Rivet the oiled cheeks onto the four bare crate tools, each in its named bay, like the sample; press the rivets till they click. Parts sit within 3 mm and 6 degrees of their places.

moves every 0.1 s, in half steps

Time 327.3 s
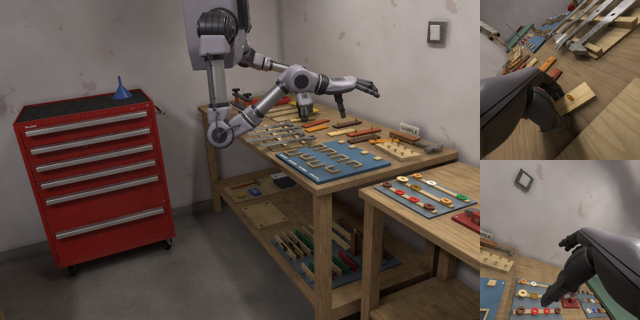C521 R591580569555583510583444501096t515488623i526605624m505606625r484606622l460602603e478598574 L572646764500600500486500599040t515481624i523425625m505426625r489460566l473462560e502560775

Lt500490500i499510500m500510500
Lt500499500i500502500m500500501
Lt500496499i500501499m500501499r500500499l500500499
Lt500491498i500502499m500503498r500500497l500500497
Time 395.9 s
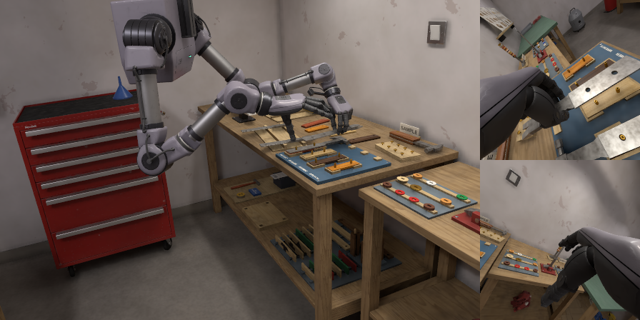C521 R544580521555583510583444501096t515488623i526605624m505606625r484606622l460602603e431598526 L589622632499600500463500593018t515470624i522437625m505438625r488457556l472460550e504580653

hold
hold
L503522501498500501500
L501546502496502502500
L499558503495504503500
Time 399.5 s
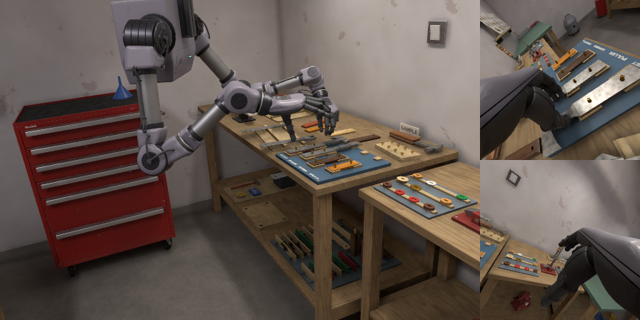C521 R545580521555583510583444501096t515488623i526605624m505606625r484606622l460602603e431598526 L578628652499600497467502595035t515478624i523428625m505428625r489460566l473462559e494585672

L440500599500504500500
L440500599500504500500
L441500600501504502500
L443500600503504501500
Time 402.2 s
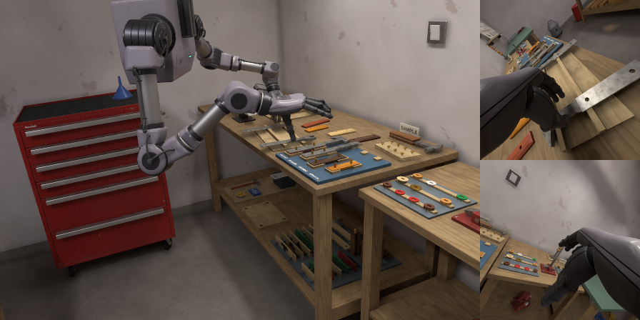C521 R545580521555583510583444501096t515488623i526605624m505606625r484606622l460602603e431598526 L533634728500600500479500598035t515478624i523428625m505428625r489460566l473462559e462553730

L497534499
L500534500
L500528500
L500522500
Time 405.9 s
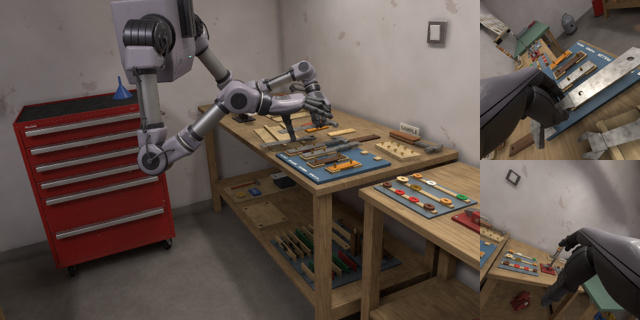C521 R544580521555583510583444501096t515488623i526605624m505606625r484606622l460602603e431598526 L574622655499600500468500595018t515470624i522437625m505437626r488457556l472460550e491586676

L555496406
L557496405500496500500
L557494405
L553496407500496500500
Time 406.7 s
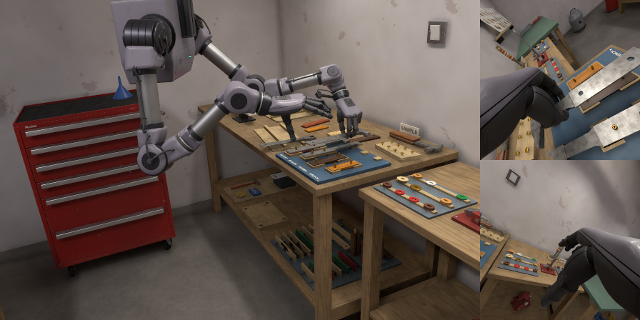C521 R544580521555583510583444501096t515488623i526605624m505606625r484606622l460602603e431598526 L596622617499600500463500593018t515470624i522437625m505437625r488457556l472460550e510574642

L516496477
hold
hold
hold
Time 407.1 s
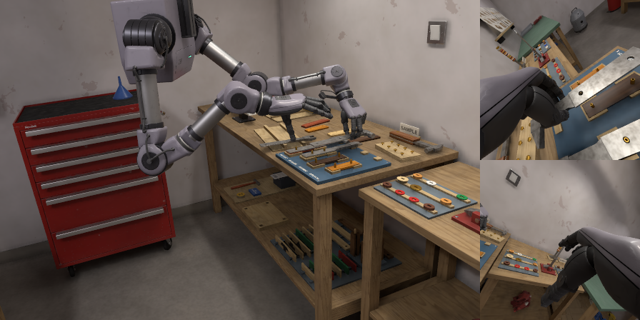C521 R544580521555583510583444501096t515488623i526605624m505606625r484606622l460602603e431598526 L597622614500600500463500593018t515470624i522437625m505437625r488457556l472460550e512572640

hold
hold
hold
hold
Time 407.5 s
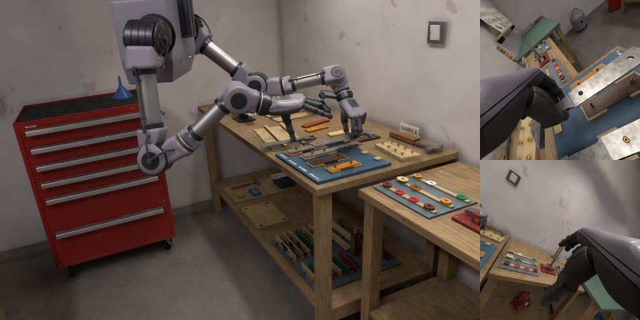C521 R544580521555583510583444501096t515488623i526605624m505606625r484606622l460602603e431598526 L597622614500600500462500593018t515470624i522437625m505437625r488457556l472460550e511572640

L501522502497502499500
L500546504495504498500
L498556505495504498500
L498550505496504497500
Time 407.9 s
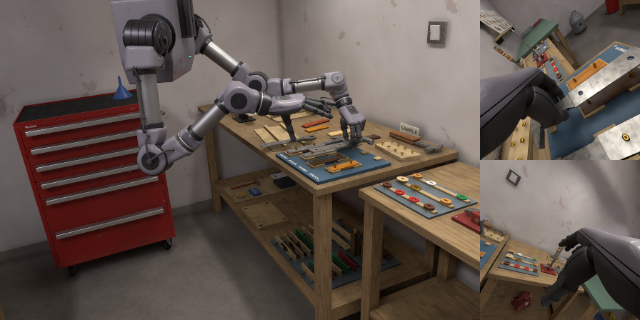C521 R544580521555583510583444501096t515488623i526605624m505606625r484606622l460602603e431598526 L597631615500600497464503593018t515470624i522437625m505437625r488457556l472460550e512571642

L501532502
L501518502
L502514499
L502516499
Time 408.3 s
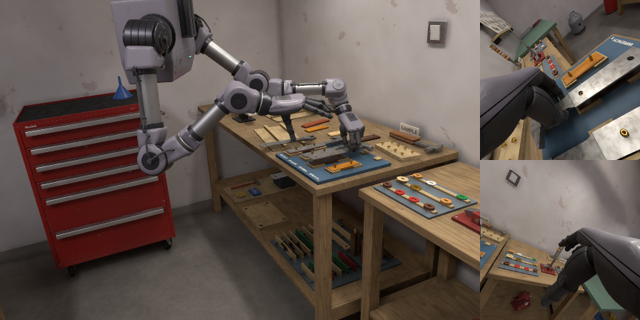C521 R544580521555583510583444501096t515488623i526605624m505606625r484606622l460602603e431598526 L597637615501600496466504594018t515470624i522437625m505437625r488457556l472460550e513570642

L502518499
L503516501
L501510502t501477492i499514496
hold
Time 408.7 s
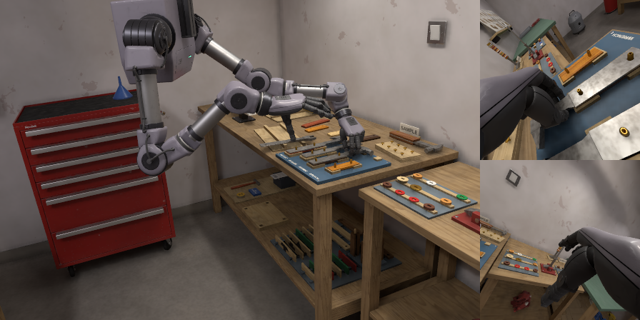C521 R544580521555583510583444501096t515488623i526605624m505606625r484606622l460602603e431598526 L597640615501600496465504594018t515470624i522437625m505437625r488457556l472460550e515568642

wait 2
L500500500t501488497i500507498m500507498
Lt501500500i500499500m500501500
Lt500501500m500499500
Li500499500
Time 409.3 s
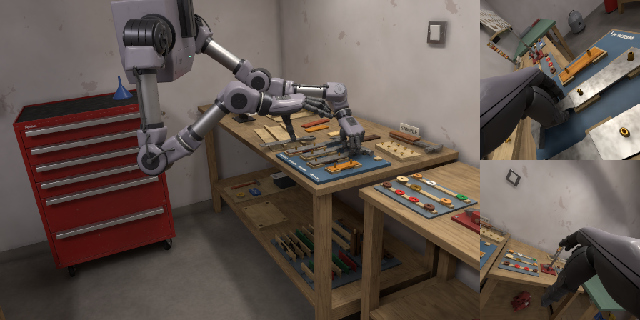C521 R544580521555583510583444501096t515488623i526605624m505606625r484606622l460602603e431598526 L597640615501600496465504594022t515472624i522435626m505436626r488457556l472460550e515569642

Li500499500m500499500
Lt500501500m500499500
Lt500504499i500495499m500495499
Lt500508499i501493499m500492499r500502505l500501504
Lt500506500m500494500r500501505l500501505
Lt500503501i500497500m500497500r500501505l500501505
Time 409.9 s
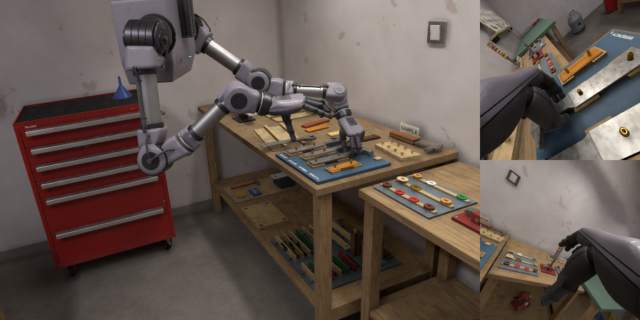C521 R544580521555583510583444501096t515488623i526605624m505606625r484606622l460602603e431598526 L597640615501600496465504594035t515479624i523428625m505429625r488459559l472461554e515569642

L500486500t500500501r500501506l500501504
L501460502l500501504
L488444517500502500500l500501503
L462442542500504500500l500501502
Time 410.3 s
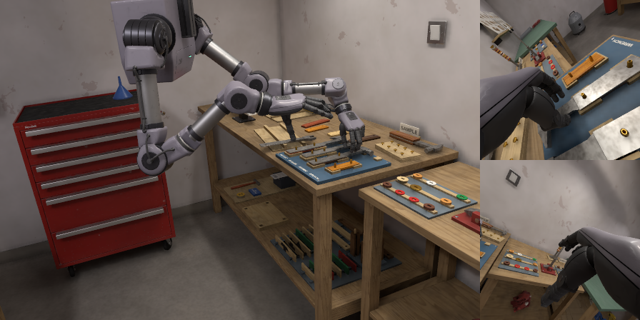C521 R545580521555583510583444501096t515488623i526605624m505606625r484606622l460602603e431598526 L597634616502600496466504594036t515479625i523428625m505428625r489460565l473462559e511572643

L437458567501506502500r500500501
L423478580501506502500
L424494582501506502500
L421500586501506502500
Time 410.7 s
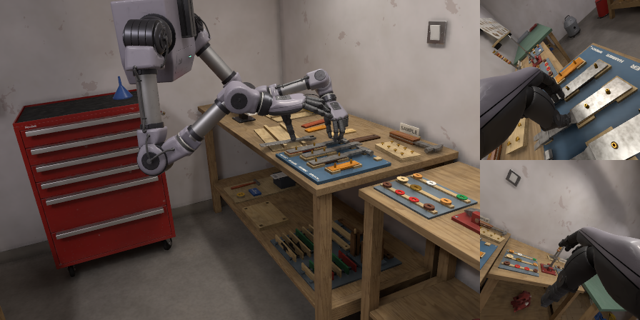C521 R545580521555583510583444501096t515488623i526605624m505606625r484606622l460602603e431598526 L582628631501600497469503595036t515479625i523428625m505428625r489460566l473462559e498585654

L422502587501506502500
L424502584501506502500
L424500584502506504500
L423500585502506504500
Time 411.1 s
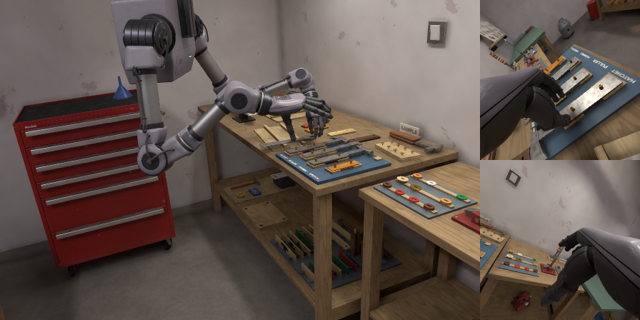C521 R544580521555583510583444501096t515488623i526605624m505606625r484606622l460602603e431598526 L566628648501600498473502596036t515479625i523428625m505428625r489460566l473462559e483591673

L423502585501506502500
L424508582501506502500
L434516571501506502500
L455524550
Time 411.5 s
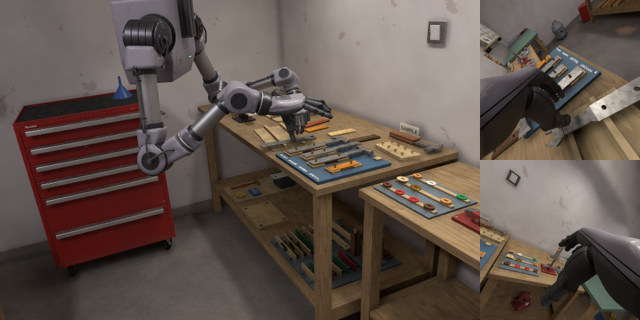C521 R544580521555583510583444501096t515488623i526605624m505606625r484606622l460602603e431598526 L551629665500600500478500597036t515479625i523428625m505428625r489460566l473462559e469587695

L475524527500502500500
L490512511
hold
hold
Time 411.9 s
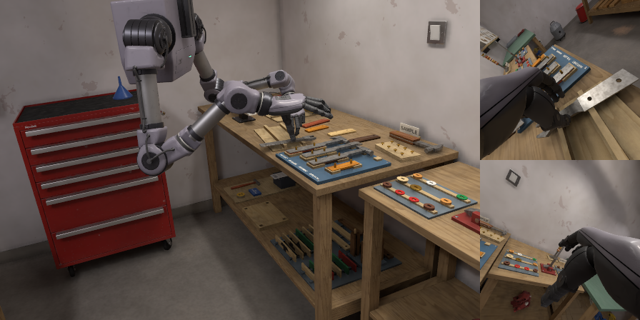C521 R544580521555583510583444501096t515488623i526605624m505606625r484606622l460602603e431598526 L548632669500600500478500598036t515479625i523428625m505428625r489460566l473462559e465585699

hold
hold
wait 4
L500514500
L499528498
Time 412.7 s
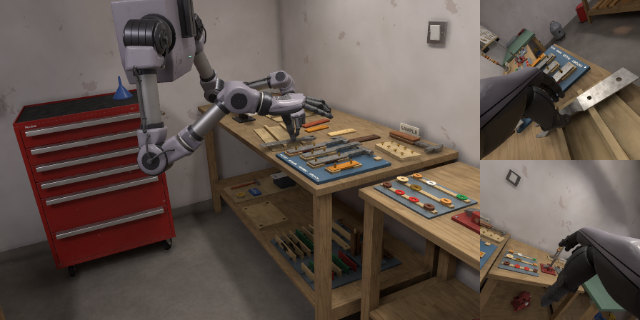C521 R545580521555583510583444501096t515488623i526605624m505606625r484606622l460602603e431598526 L548634669500600500479500598036t515479625i523428625m505428625r489460566l473462559e465586699

L499536498
L500534500
L500528500
L500522500
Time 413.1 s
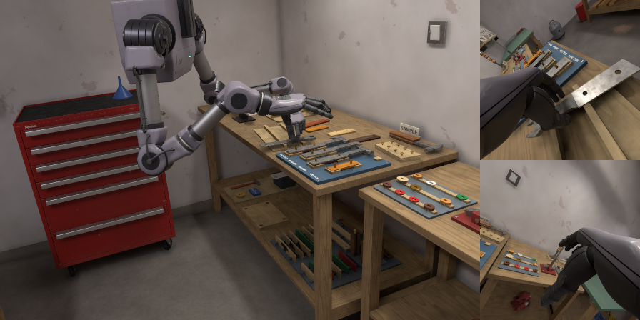C521 R545580521555583510583444501096t515488623i526605624m505606625r484606622l460602603e431598526 L547640669500600499479500598036t515479625i523428625m505428625r489460566l473462559e465588695

L500512500
hold
L500500500
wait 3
Lt500496500i500503500m500503500
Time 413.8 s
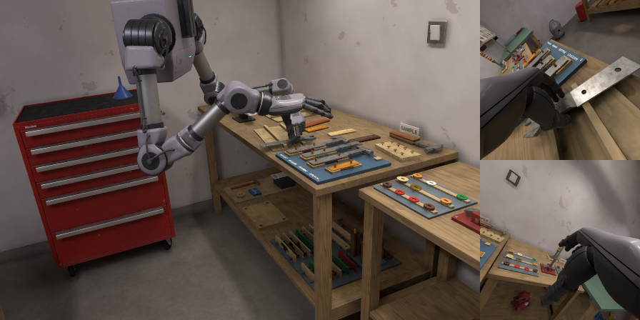C521 R544580521555583510583444501096t515488623i526605624m505606625r484606622l460602603e431598526 L548641669500600500478500598035t515479625i523428625m505428625r489460566l473462559e465588694

Lt500492500i499506500m500507500
Lt500489500i499509500m500510500
Lt500489500i499511500m500511500
Lt501498499i500500499m500500499
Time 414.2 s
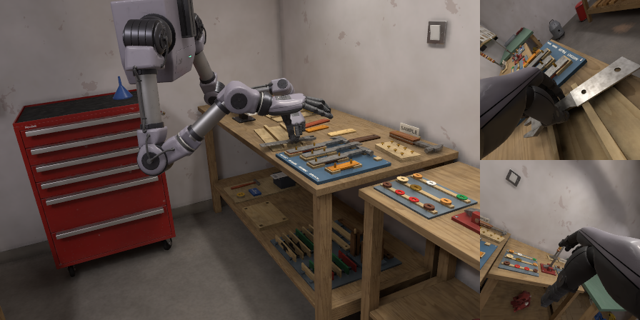C521 R544580521555583510583444501096t515488623i526605624m505606625r484606622l460602603e431598526 L548641669500600500478500598020t514471625i522436626m505437626r489460566l473462559e465588694

Lt501490496i500502498m500503497r500500498l500500499
Lt502479492i500506497m500507495r500500497l500500497
Lt503476491i499510497m500510495
L500492500t503478492r500500497
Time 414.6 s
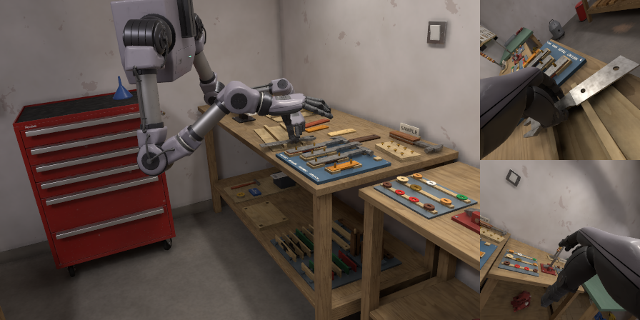C521 R544580521555583510583444501096t515488623i526605624m505606625r484606622l460602603e431598526 L547642669500600500478500598018t515469624i522435625m505436624r489460563l473462557e465588694

L500478500t503478492i499512497m500512496r500500497l500500498
L503454501l500500498
L503426501t502478492r500500497l500500498
L503416501l500499498
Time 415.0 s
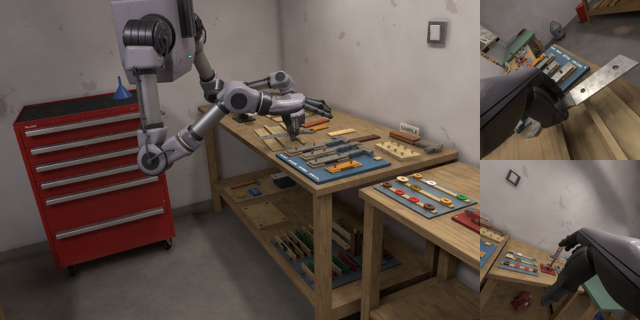C521 R544580521555583510583444501096t515488623i526605624m505606625r484606622l460602603e431598526 L547631669500600500478500598018t515469624i522436625m505436625r489460560l473462555e465586699

L500426500
L500450500r500499498l500499498
L502476499
hold
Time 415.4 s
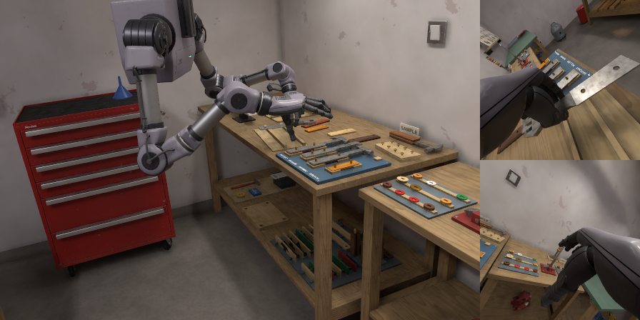C521 R544580521555583510583444501096t515488623i526605624m505606625r484606622l460602603e431598526 L547623669500600500478500598018t514469624i522436625m505436625r488459557l473461552e466582704

Lm500512495r500499499l500499499
L500498500
B502501496
Lr500499499l500499499 B507505483
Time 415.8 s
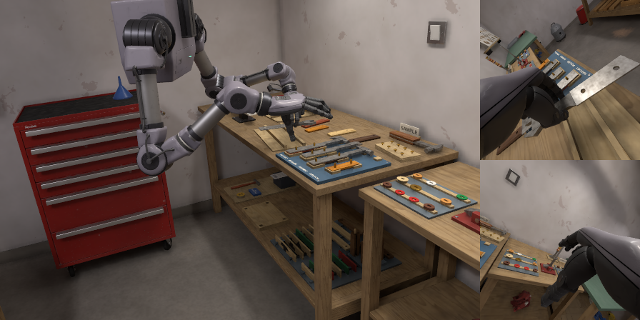C521 R544580520555583510583444501096t515488623i526605624m505606625r484606622l460602603e431598526 L548623668500600500479500598018t515469624i522436625m505436625r488458557l472460552e466582704

B514511466
B521516450
B525519440
B528521432
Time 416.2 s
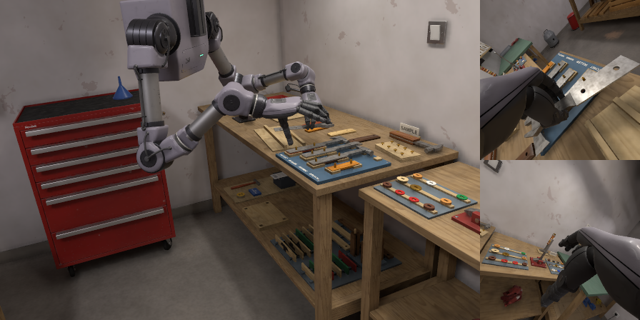C521 R541580509556583501582444488096t515488623i526605624m505606625r484606622l460602603e430598531 L567623655500600500494500600018t514469624i522436625m505436625r488457556l472460551e488582703

B528522432
B525520438
B521516449
B515511463
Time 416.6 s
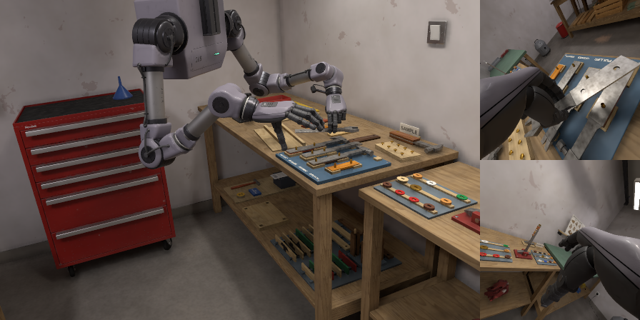C521 R535580498556583492579444474096t515488623i526605624m505606625r484606622l460602603e429598539 L586623637500600500511500599018t514469624i522436625m505436625r488457556l472460551e518582697

B508506481
hold
hold
hold
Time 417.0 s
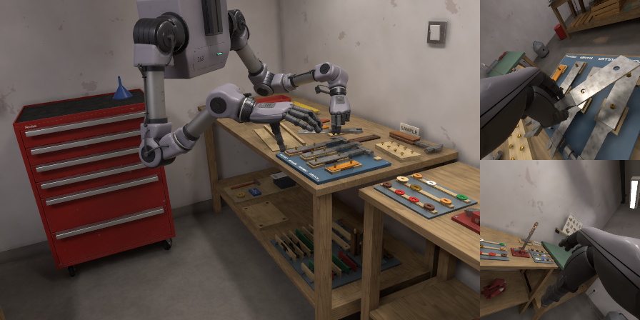C521 R534580497556583491578444473096t515488623i526605624m505606625r484606622l460602603e430598540 L587623635500600500513500599018t514469624i522436625m505436625r488457556l472460551e523582696

hold
hold
hold
L510496478500492500500
L523496454500484500500
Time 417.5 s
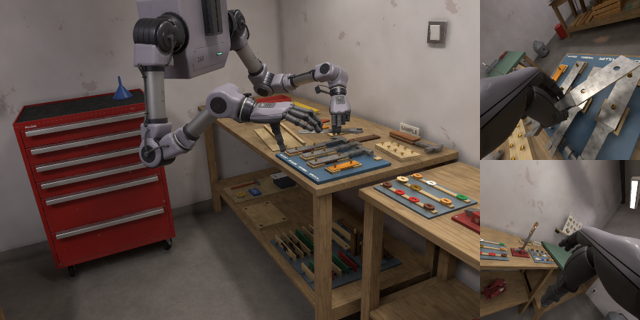C521 R534580497556583491578444473096t515488623i526605624m505606625r484606622l460602603e430598540 L588623634500600500511500599018t514469624i522436625m505436625r488457556l472460551e523583694

L533496429500476500500
L542496414500468500500
L544496409500466500500
L543496407500464500500
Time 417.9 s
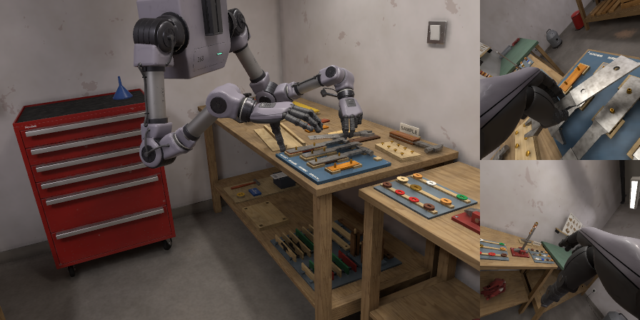C521 R534580497555583490578444473096t515488623i526605624m505606625r484606622l460602603e430598540 L596623617499600500490500600018t514469624i522436625m505436625r488457556l472460551e525591672

L543494407501464497500
L541494412501466497500
L532494427501472497500
L526494446499480498500
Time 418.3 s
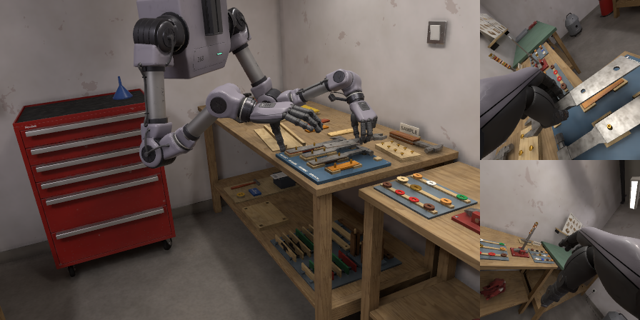C521 R535580497556583490578444473096t515488623i526605624m505606625r484606622l460602603e430598540 L604622600499600500467500594018t514469624i522436625m505436625r488457556l472460551e525592649

L513496472500488500500
hold
hold
hold
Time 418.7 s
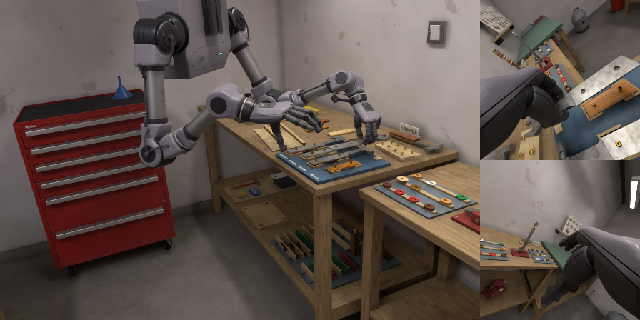C521 R534580497556583491578444473096t515488623i526605624m505606625r484606622l460602603e430598540 L605622596499600500462500593018t514469624i522436625m505436625r488457556l472460551e525592645

Lt504478492m500512494
hold
hold
hold
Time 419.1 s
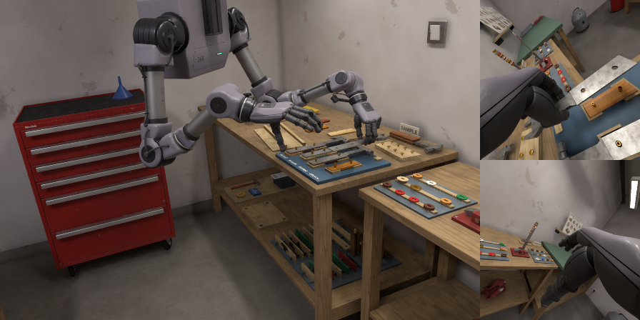C521 R534580497556583491578444473096t515488623i526605624m505606625r484606622l460602603e430598540 L605622596499600500462500593018t516469624i522436625m505437625r488457556l472460551e525592645

hold
hold
L501498502
hold
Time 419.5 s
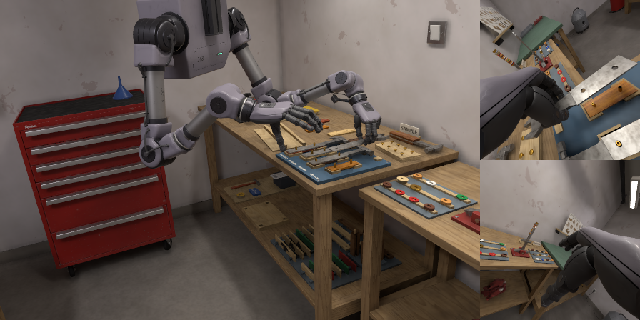C521 R534580497556583491578444473096t515488623i526605624m505606625r484606622l460602603e430598540 L605622596499600500462500593018t516469624i522436625m505437625r488457556l472460551e525592645

Lt501478492
hold
hold
hold
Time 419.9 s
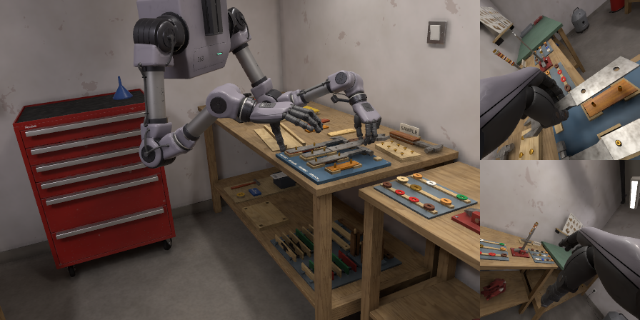C521 R534580497556583491578444473096t515488623i526605624m505606625r484606622l460602603e430598540 L605622596499600500462500593018t515469624i522436625m505436625r488457556l472460551e525592645

hold
hold
L501522502499502498500
L500546504496504497500
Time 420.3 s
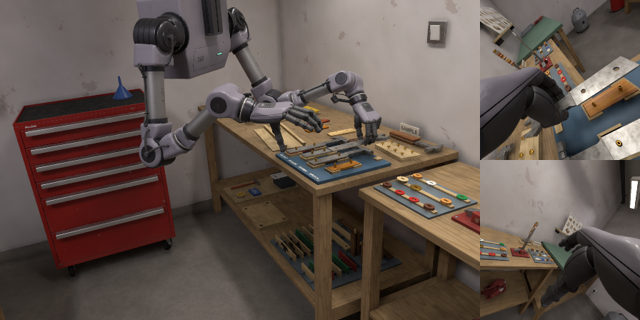C521 R535580497556583491578444473096t515488623i526605624m505606625r484606622l460602603e430598540 L606624596500600500463500593018t515469624i522436625m505436625r488457556l472460551e525592645

L496560506496504500500
L496552506497504499500
L500536504
L501520502499500498500
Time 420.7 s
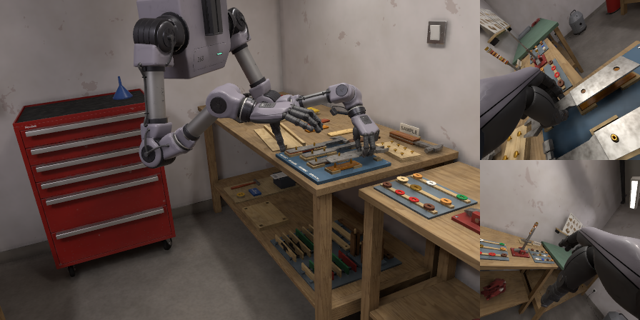C521 R534580497556583491578444473096t515488623i526605624m505606625r484606622l460602603e430598540 L605635597500600498465502594018t515469624i522436625m505436625r488457556l472460551e523593648

L502514499
L502516499
L500518500
L500518500
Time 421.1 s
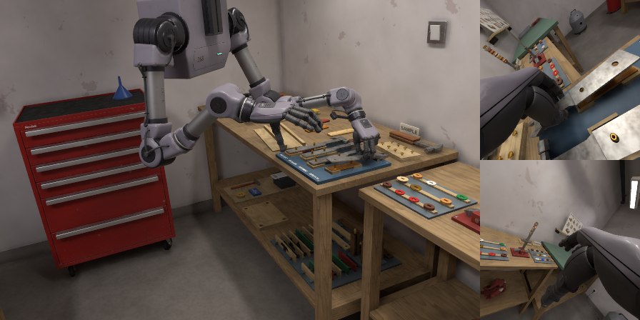C521 R535580497556583491578444473096t515488623i526605624m505606625r484606622l460602603e430598540 L605639597500600497465503594018t514469624i522436625m505436625r488457556l472460551e523593647

L500512500
hold
hold
hold
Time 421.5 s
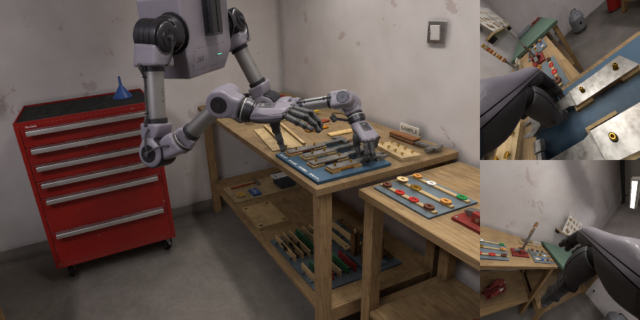C521 R534580497556583491578444473096t515488623i526605624m505606625r484606622l460602603e430598540 L605641597501600497465503594018t515469624i522436625m505437625r488457556l472460551e523593647

L500500500t501489497i500506498m500506498
Lt501500500i500501500m500501500
Lt500501500i500499500m500499500
hold
Lt500500499i500499500m500499500
Li500499500m500499500
Lt500505500i500495500m500495500
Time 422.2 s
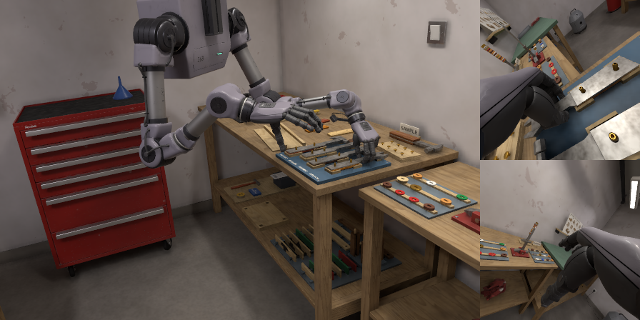C521 R535580497556583491578444473096t515488623i526605624m505606625r484606622l460602603e430598540 L605641597501600497465503594023t515472624i522434625m505434625r488457556l472460551e523593647

Lt500508500i501494500m500494500r500502505l500501504
Lt500506501r500501505
Li500498500r500501505l500501504
L500492500r500501505l500501504
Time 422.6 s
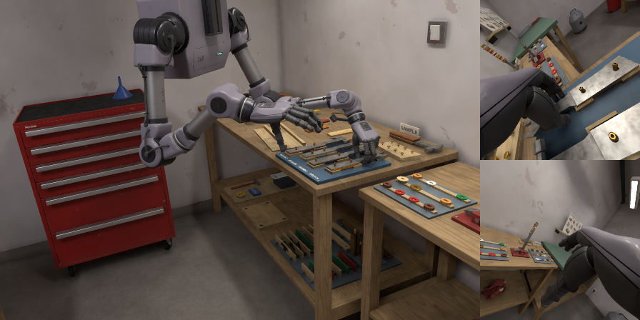C521 R535580497556583491578444473096t515488623i526605624m505606625r484606622l460602603e430598540 L605641597501600497465503594035t515479624i523428625m505429625r488459561l472461555e523593647

L500474500r500501505l500501504
L500464500l500501503
L501462502l500501502
L500472500r500500501
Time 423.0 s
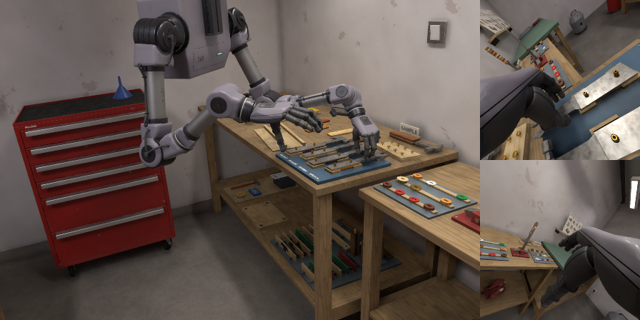C521 R535580497556583491578444473096t515488623i526605624m505606625r484606622l460602603e430598540 L605634597501600497465503594035t515479625i523428625m505428625r489460565l473462559e523593648

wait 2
L500500500
hold
Lt500501500i500498501
Lt500508501i501490502m500508496
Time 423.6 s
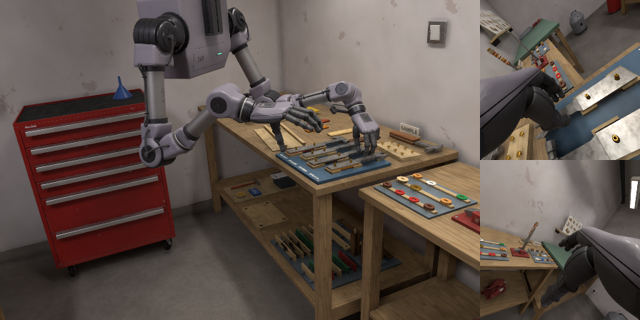C521 R535580497556583491578444473096t515488623i526605624m505606625r484606622l460602603e430598540 L605633597501600497465503594036t515479625i523428626m505428625r489460566l473462559e523593648

Lt500520502i502479502m500524477
Lt500528499i502473499m500525462
Lt500525497i502478497m500516461
Lm500505476
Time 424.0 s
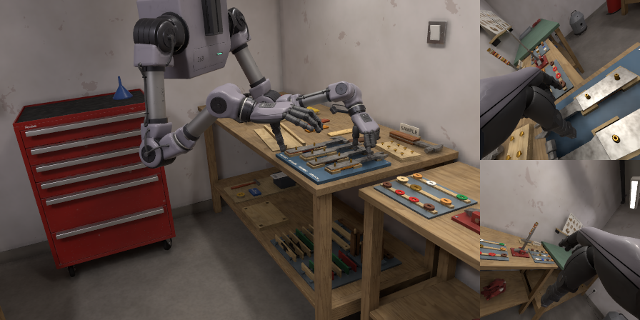C521 R535580497556583491578444473096t515488623i526605624m505606625r484606622l460602603e430598540 L605633597501600497465503594063t515505625i525400626m505455588r489460566l473462559e523593648

Lm500503490
Lt501502499m500501494
Lm500500495
L504500514t500497501i499505501
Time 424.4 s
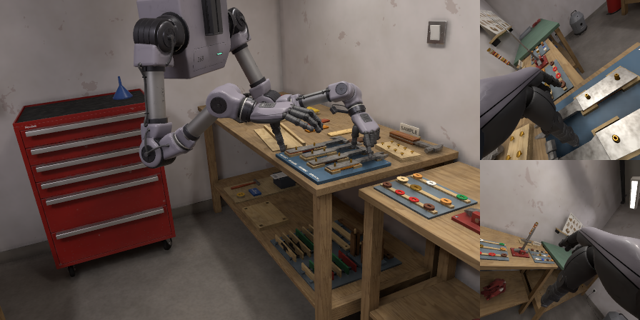C521 R535580497556583491578444473096t515488623i526605624m505606625r484606622l460602603e430598540 L605633597501600497465503594071t515512623i526395625m505457575r489460566l473462559e523593648

L512500536t500494501i499509501
L521500563500498500500t500491501i499511500
L527500587500496500500t500489501i499510499
L529500599501494502500t500490498i499510494
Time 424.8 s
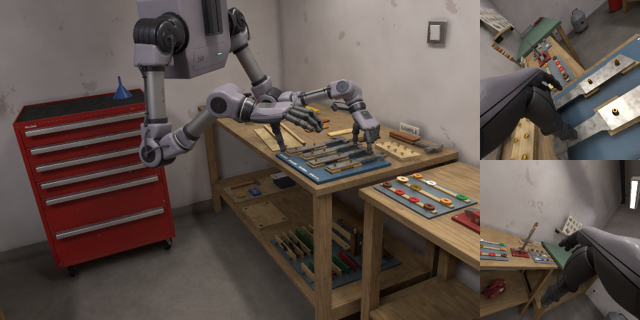C521 R535580497556583491578444473096t515488623i526605624m505606625r484606622l460602603e429598540 L609633609501600497464503593055t515502624i525408625m505456574r489460566l473462559e526592658

L531500605501494502500t500489493i499510490
L532500602500494500500t500489489i499510487
L531500605502494499500t500490486i500507491
L531500605502494499500t500494492i500504494
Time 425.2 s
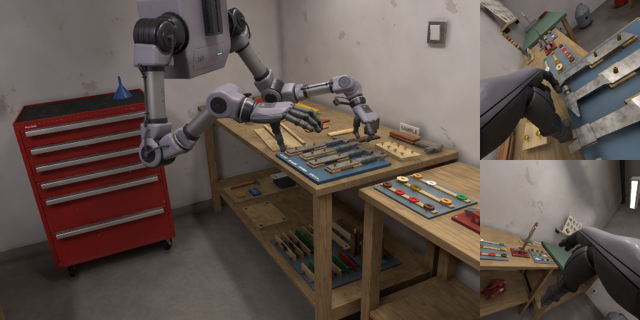C521 R535580497556583491578444473096t515488623i526605624m505606625r484606622l460602603e429598540 L616633631500600498460502592034t515488614i524422612m505456574r489460566l473462559e531587677

L531500600t500496495i500503498
L531500600501496502500t500499500i500501499
L532500602501494502500t500493498i499506498m500500498r500500498l500500499
L532504602502494499500t500498499i500501500m500500501r500501500l500500501
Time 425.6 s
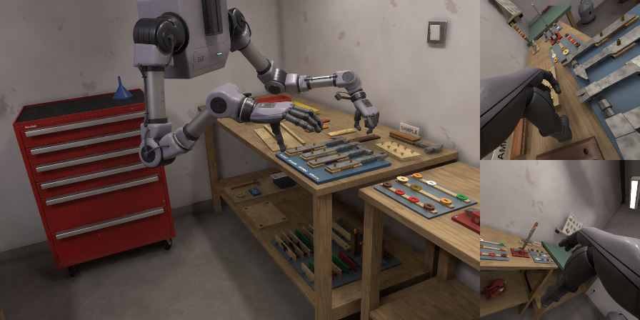C521 R535580497556583491578444473096t515488623i526605624m505606625r484606622l460602603e429598540 L622633652500600499457501590028t516483610i523425609m505456574r489460566l473462559e535578690

L531508598502494499500t500497499i500504499m500500499r500500499l500500499
L526514583t500502500i500497501m500500501r500500501l500500501
L519522560502496499500
L511522532
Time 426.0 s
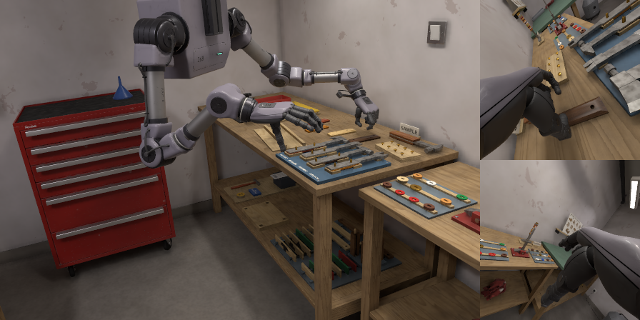C521 R535580497556583491578444473096t515488623i526605624m505606625r484606622l460602603e430598540 L628636670500600499454500589026t515482609i523425610m505456574r489460566l473462560e540572694

L503514512
L501504502500500500500
hold
hold
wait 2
